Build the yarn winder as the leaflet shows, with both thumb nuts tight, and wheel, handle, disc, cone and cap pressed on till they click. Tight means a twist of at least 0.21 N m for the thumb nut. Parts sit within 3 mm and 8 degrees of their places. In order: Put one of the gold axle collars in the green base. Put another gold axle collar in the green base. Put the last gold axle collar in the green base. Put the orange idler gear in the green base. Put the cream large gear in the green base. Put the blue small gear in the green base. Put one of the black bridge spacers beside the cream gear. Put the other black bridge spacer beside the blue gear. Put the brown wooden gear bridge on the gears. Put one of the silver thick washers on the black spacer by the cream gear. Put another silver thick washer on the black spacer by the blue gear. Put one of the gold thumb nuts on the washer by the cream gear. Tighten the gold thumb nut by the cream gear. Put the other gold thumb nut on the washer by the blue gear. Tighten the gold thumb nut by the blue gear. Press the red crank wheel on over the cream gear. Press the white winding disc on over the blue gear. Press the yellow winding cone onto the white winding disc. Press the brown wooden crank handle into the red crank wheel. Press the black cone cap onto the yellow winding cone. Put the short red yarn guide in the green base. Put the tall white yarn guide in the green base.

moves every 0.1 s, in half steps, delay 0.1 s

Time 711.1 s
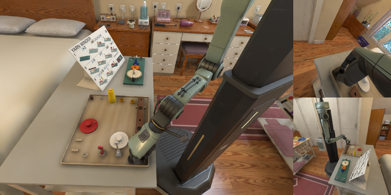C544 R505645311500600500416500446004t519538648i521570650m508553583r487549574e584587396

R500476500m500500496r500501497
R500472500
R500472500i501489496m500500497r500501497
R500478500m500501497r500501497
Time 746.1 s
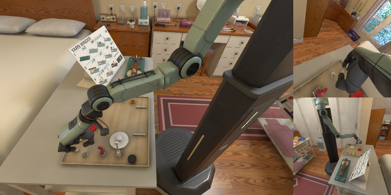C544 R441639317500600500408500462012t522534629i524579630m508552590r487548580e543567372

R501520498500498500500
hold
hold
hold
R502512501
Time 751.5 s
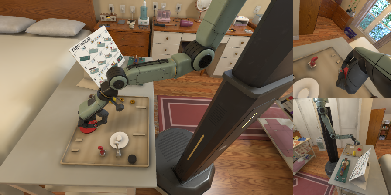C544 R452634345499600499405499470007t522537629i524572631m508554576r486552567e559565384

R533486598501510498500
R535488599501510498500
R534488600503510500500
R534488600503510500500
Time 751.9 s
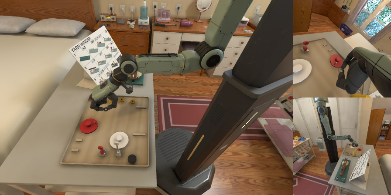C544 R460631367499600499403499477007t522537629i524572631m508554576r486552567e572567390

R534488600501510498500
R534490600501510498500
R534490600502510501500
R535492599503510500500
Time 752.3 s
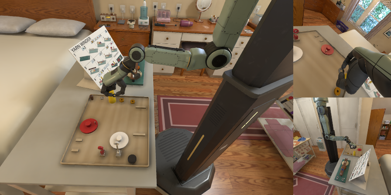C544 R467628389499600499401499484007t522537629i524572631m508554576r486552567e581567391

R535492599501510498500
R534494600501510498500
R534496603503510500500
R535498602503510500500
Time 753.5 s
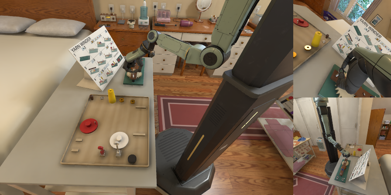C544 R487632445498600499400498503007t522537629i524572631m508554576r486552567e580567390

hold
R500502500
hold
hold
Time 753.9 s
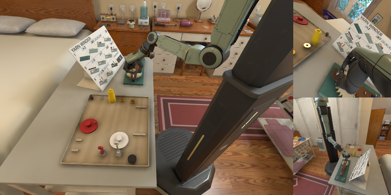C544 R487634446499600500400499504007t522537629i524572631m508554576r486552567e580567391

R500502500
R501508498
R501512498
R501510498
R500508500
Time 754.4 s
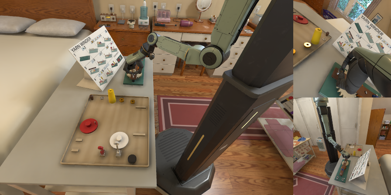C544 R487635446499600500400499504007t522537629i524572631m508554576r486552567e580567391

R500508500
R500506500
hold
hold
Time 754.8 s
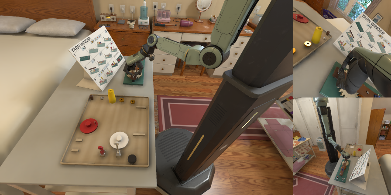C544 R487637446499600500400499504007t522537629i524572631m508554576r486552567e580567391

R500510500
R500520500
R500522500
R500518500
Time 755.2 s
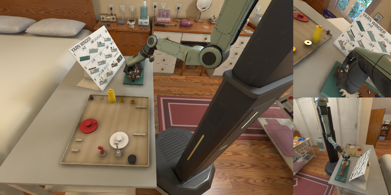C544 R487639446499600500400499503007t522537629i524572631m508554576r486552567e579567391

hold
hold
Rt501503499i501496498
Rt500501500i500499500
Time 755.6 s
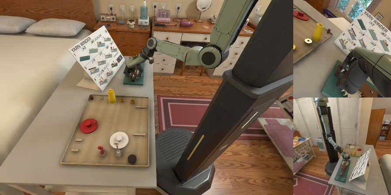C544 R487641446499600500400499504007t522537629i524572631m508554576r486552567e579567392

Rt500499500i500501500
hold
Rt500498500i500502500
Rt500497500i499504500m500499503r500499503
Rt500499500m500500507r501497507
Rm500501508r501497508
Rt500501500m500500507r501498508
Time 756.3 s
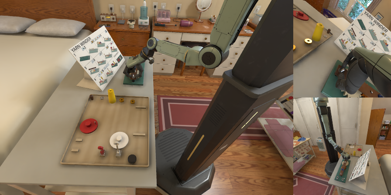C544 R487641446499600500400499504011t522534629i523576631m508553579r486551570e579567391

R500492500m500499506r500499506
R500486500m500500503
R500490500m500500503
Rm500500502r500500501
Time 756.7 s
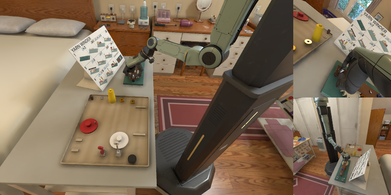C544 R487640446499600500400499504011t522535629i523577631m508552587r487548579e579567391

hold
Rm500500501
Ri500501500m500500501
Rt515508503i500506503m500500506r500500502
Rt542527500i496542510m498513538r500499519
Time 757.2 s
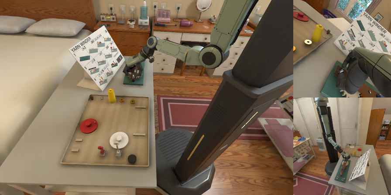C544 R487640446499600500400499504011t522535629i523578631m508552589r487548580e579567391

Rt555548487i501573500m496565560r496530556
Rt543563469i510579483m498617535r492592555
Rt511564459i510552476m500617493r492617521
Rt489547467i510523484r495591485
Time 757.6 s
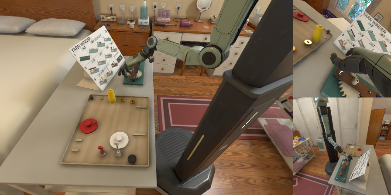C544 R487640446499600500400499504040t584590612i527657628m504639650r481604645e579567391

Rt484524483i505504496m501513490
Rt491504500i499487513m500490508r499512490
Rt497483512i490453531m499444525r501477514
Rt490465517i489415532m500396500r504421519
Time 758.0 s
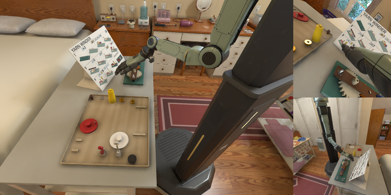C544 R487640446499600500400499504024t569623590i532662626m506670634r477669622e579567391

Rt476450511i494407517m502394462r508386481
Rt464448497i499437502m503432445r508410441
Rt472463493i500473496
Rt482479494i501483497
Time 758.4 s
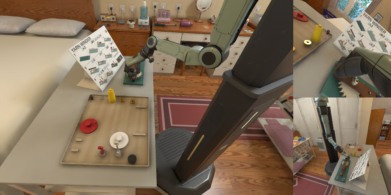C544 R487639446498600500400498504000t540568602i521576653m507555601r486549596e579567391

Rt494493498i502484496m500498492r500500493
Rt496496498i502484496m500500494
R507496501i502482495
R506484499i503480494
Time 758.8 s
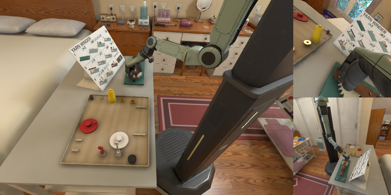C544 R486640446498600500400498503000t528554597i521572653m508552590r487548580e579567391

R501470496500502500500i503480494
R491462485500508500500i503479494
R480462473498516499500i502488496
R464468465500524500500i500502501
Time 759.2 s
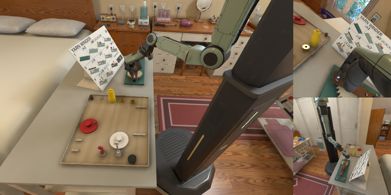C544 R485633444498600500400498508000t527553596i524552647m508553590r486548580e580567390

R452478458501528498500i499505502
R450488454500530500500
R450492454500532500500i499502501
R451498452500530500500
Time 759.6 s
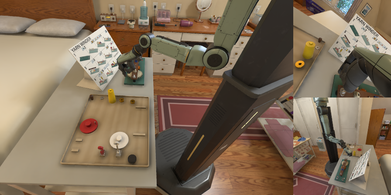C544 R475629435500600500405499530000t527553597i523557649m508553590r486548580e582567390

R450502454499530502500
R449506452499532502500
R445508450499532502500i500501500
R445510450500534500500
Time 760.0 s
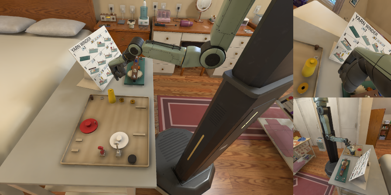C544 R464629424500600501415499552000t527553597i523557649m508553590r486548580e577567392

R447512448500534500500
R447514448497532500500
R449516452497532500500
R453518459500530500500
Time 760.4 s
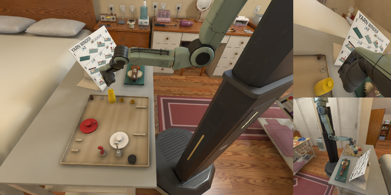C544 R452633413500600500431500572000t527552597i523556648m508553590r486548580e563566392

R461520463500524500500
R472520471498518499500
R480518481500512500500
R488512490499506502500
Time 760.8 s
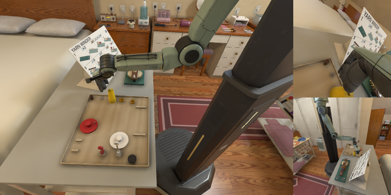C544 R444637405501600500444500583000t527552597i523556648m508553590r486548580e549562389

R498506496
R500500500500500500500
hold
hold
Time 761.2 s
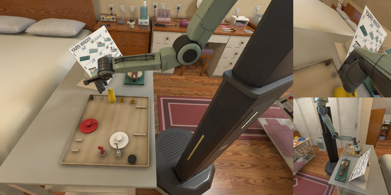C544 R443638404500600500446500584000t527552597i523556648m508553590r486548580e547562388

R500508500
R500520500
R500532500
R500538500
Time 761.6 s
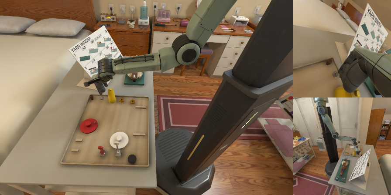C544 R443641404500600500445500584000t527552597i523556648m508553590r486548580e546561388

R502536501
R500526500
R500514500
hold
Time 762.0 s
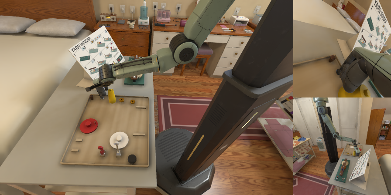C544 R443648404500600500445500584000t527552597i524556648m508553590r486548580e543560388

R503504500
hold
Ri499503501
R501504496
R499504489i499504501
R496504483
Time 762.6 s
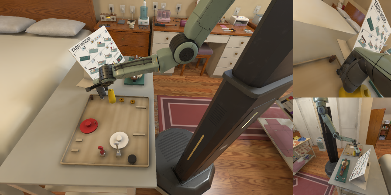C544 R443648404500600500445500584000t527552597i523557649m508553590r486548580e543560388

R495504481
R497504482i499504501
R498504483
R497504482
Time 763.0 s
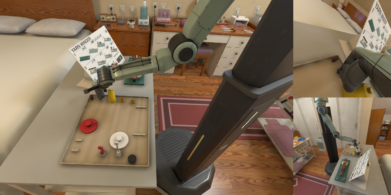C544 R441648401500600500445499584000t527552597i523557649m508553590r486548580e541560386

R497504482i499504501
R497498487
R499490494
R500478497i500502501
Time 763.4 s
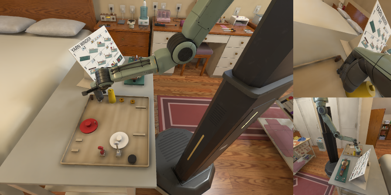C544 R441648397500600500446500584000t527552597i523558649m508553590r486548580e540559385

R501466498i500501500
R502462501i500499500
R500466500
R500478500
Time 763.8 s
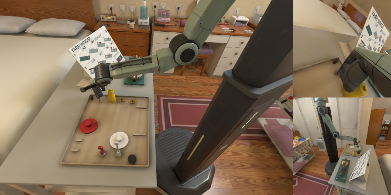C544 R441641397500600500445500584000t527553596i523559649m508553590r486548580e543560386

hold
hold
hold
Rt500501503i499505501
Rt499498521i497522505
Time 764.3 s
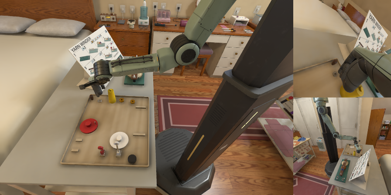C544 R441639397500600500445500584000t527553596i523558649m508553590r486548580e544560386

Rt496477546i496546504
Rt494443547i498552500
Rt494438529i499544495
Rt497459508i500529495
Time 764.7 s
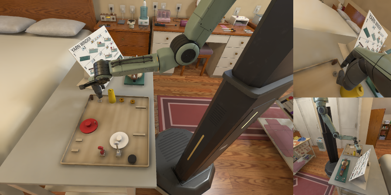C544 R441639397500600500445500584023t523532641i520596654m508553590r486548580e544560386

Rt499483499i500516496
Rt500494499
hold
Rt500502500
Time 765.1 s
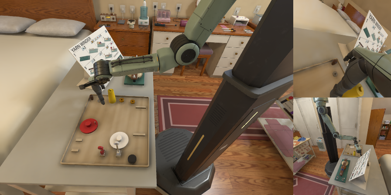C544 R441639397500600500445500584080t520490648i520625648m508553590r486548580e544560386

R499506502500496500500t500507501i500496501
R498514506500492500500t500511501i500493502
R496518507500490500500t500511500i500491501
R496518507500490500500t500511500i500490500
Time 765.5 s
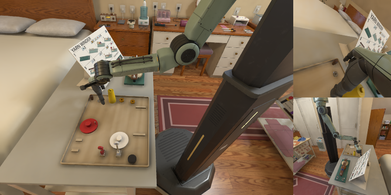C544 R440640398500600500443500582073t520495649i520621650m508553590r486548580e544560386

R498512506500492500500t500511500i500489500
Rt500509499i500490500
Rt500510492i500490498
Rt501512484i500489492
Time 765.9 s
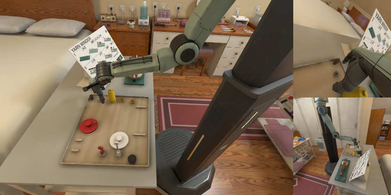C544 R440643399501600500438500579052t520509649i520608650m508553590r486548580e544560387

Rt501510483i500490487
Rt501506488i502491484
Rt501505494i502491488
Rt501508498i502491494
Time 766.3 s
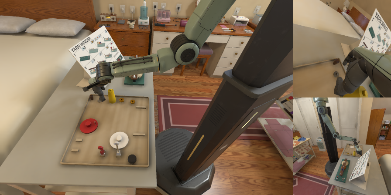C544 R440643399500600500438500579032t521522631i521593637m508553590r486548580e544560387

Rt500510499i501490498
Ri501494499
Ri501495500
Rt501500500
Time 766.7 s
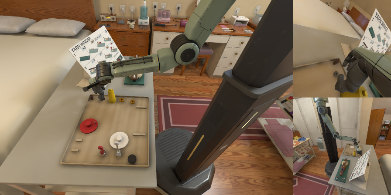C544 R440643399500600500438500579017t522531629i523582631m508553590r486548580e544560387

Rt501499500
Rt500501500i500499500
Rt500500499i500497499r500500499
Ri500499500
Rt500501500
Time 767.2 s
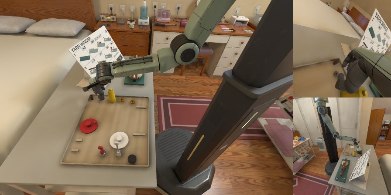C544 R440643399500600500438500579013t522533629i523578630m508553590r486548580e544560387

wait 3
R500502500
R500512500
R500524500
R502536501
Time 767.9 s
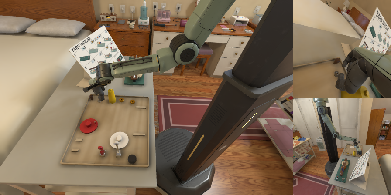C544 R440645399500600500438500579013t522534629i523578631m508553590r486548579e543560387

R500542500
R500536500
R500524500
R503514500
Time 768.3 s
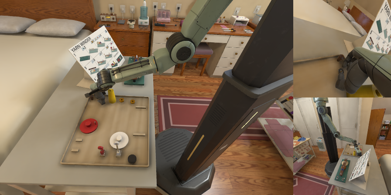C544 R440653399500600500438500579013t522534629i523578631m508553590r486548579e539559386

hold
hold
Rt500501500i500499500
Rt500505500i500495500
hold
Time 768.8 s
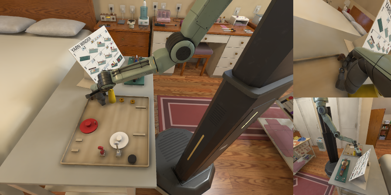C544 R440654399500600500438500579012t522534629i524578630m508553590r486548579e539558386

hold
Rt500498499i500500501
Rt500500499i500498499m500500499r500500499
Rt500501498i500497498m500500496r500500497
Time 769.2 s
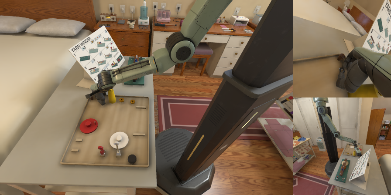C544 R440654399500600500438500579007t522537629i524575631m508553590r486548579e539558386

Rt501503499i501496499r500500496
Rt500503499m500500496
R500494500m500500496r500500497
R500486500r500500497
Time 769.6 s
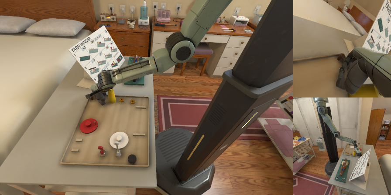C544 R440654399500600500438500579007t522537628i524573630m508553586r487548576e539558386

R497482500t501504499i500497499m500500496r500500497
R500482500i500496499m500500496r500501497
R500480500t501505499r500501497
R500478500m500500497r500501497
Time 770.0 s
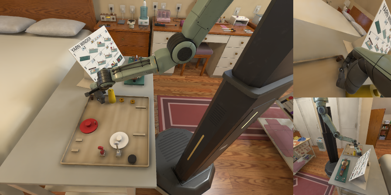C544 R440650399500600500438500579006t522537628i524573631m508553581r487548572e541559386

R500486500t500504499m500501497r500501498
R500496500t500502499i500497499m500501500r500501500
Rm500500502r500501502
Rm500499504
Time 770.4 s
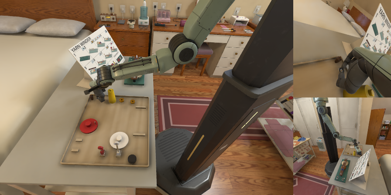C544 R440647399500600500438500579007t522537629i524573631m508554577r486550569e542560387

R500498500r500500502
R502484501
R502466504
R506450515
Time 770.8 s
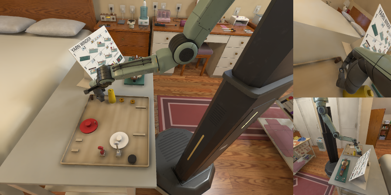C544 R440646399500600500438500579006t522537629i524572631m508552581r486550572e543560387

R513438529
R523440550
R532444571t501504498i501497498
R538454583m500501499r500500499
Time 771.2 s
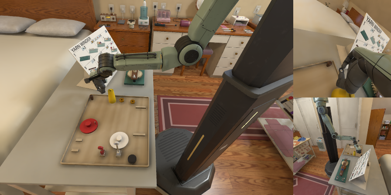C544 R443633405500600500438500579006t522537629i524572631m508552581r486550572e550563389

R540464590i501496498m500501498r500500498
R540474593t500505498m500501497r500501497
R540480593m500500497
R542486594m500500497r500501498
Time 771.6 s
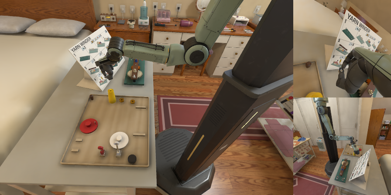C544 R451625425500600500438500579007t523537629i524573631m508554579r486550570e559565393

R543488595
R543492595
R540494596
R542498597
